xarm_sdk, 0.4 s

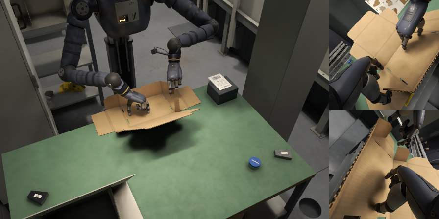R 525 -122 16, 29 -7 -95, 27 96 1, 53, tips 11 0 124, 13 91 125, 6 44 73, -10 41 65, -21 40 58. L 489 71 69, 10 -5 -99, -88 45 -11, 42, tips 12 -8 120, 15 -88 122, 6 -43 74, -10 -40 66, -22 -39 59. Base. Camera 1567 -478 1150, -63 30 -71, 43 90 0
right.set_servo_cartesian([524.6, -121.7, 15.5, 179.3, 17.3, 164.1])
right.set_gripper_position(466)
right.move_thumb(11.2, -0.3, 123.6)
right.move_index(13.1, 91.2, 125.2)
right.move_middle(6.2, 43.6, 73.0)
right.move_ring(-10.0, 40.9, 64.5)
right.move_little(-21.5, 39.6, 58.2)
left.set_servo_cartesian([489.1, 70.8, 69.3, -173.4, 0.0, -117.1])
left.set_gripper_position(373)
left.move_thumb(12.3, -8.4, 119.6)
left.move_index(15.1, -87.7, 122.2)
left.move_middle(6.3, -43.4, 74.4)
left.move_ring(-9.6, -40.1, 65.6)
left.move_little(-21.6, -39.2, 59.1)
base.move(0.0, 0.0, 0.0)

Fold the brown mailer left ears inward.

right.set_servo_cartesian([525.8, -125.1, -1.6, 180.1, 16.2, 164.2])
right.set_gripper_position(439)
right.move_thumb(15.0, 3.0, 124.4)
right.move_index(14.6, 90.6, 125.9)
right.move_middle(6.2, 43.6, 72.3)
right.move_ring(-10.1, 40.9, 63.8)
right.move_little(-21.1, 39.7, 57.8)
left.set_servo_cartesian([497.8, 60.1, 69.0, -174.1, -0.2, -117.1])
left.set_gripper_position(349)
left.move_thumb(12.4, -11.6, 119.5)
left.move_index(15.2, -87.5, 121.5)
left.move_middle(6.3, -43.3, 73.8)
left.move_ring(-9.7, -39.6, 66.0)
left.move_little(-21.4, -39.1, 59.0)
base.move(0.1, 0.0, 0.0)
